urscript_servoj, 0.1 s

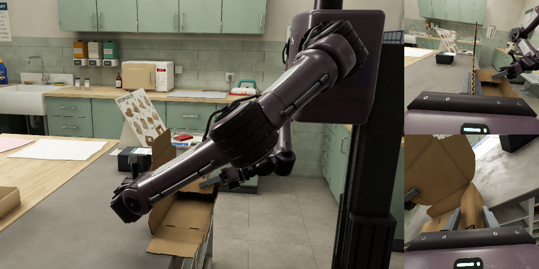R joints 8 40 -91 106 69 -22 57, 378 -85 52, 91 17 -37, -2 -88 -47, 51. L joints 53 47 -92 72 -5 63 48, 498 84 140, -2 -100 -7, -100 2 2, 3. Torso joints 863. Base. Camera 241 996 517, 13 -96 -26, -99 -14 2
servoj([0.1428, 0.6913, -1.5954, 1.8570, 1.2014, -0.3917, 0.9877]) # right
rq_move(137) # right
servoj([0.9263, 0.8136, -1.6097, 1.2618, -0.0849, 1.0948, 0.8441]) # left
rq_move(249) # left
set_torso([0.863])
set_base([0.000, 0.000, 0.0000])

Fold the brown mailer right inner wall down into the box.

servoj([0.0094, 0.5738, -1.4955, 1.7376, 1.3062, -0.2121, 0.9567]) # right
rq_move(139) # right
servoj([0.9085, 0.8206, -1.6002, 1.2730, -0.0712, 1.0618, 0.8395]) # left
rq_move(255) # left
